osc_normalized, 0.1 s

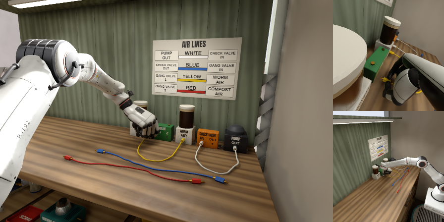R 781 54 19, 25 0 -97, 1 -100 0, 0, tips 24 51 155, 26 78 158, 9 64 89, -15 62 79, -32 59 72. Base. Camera 6 -312 329, 93 32 -19, 34 -94 4

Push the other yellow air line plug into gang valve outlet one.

[0.009, 0.001, 0.002, 0.000, 0.000, 0.000, 1.00, 0.000, 0.006, -0.003, 0.000, -0.006, -0.003, 0.000, 0.000, 0.000, 0.000, 0.000, 0.000, 0.000, 0.000, 0.000, 0.000, 0.000, 0.000]
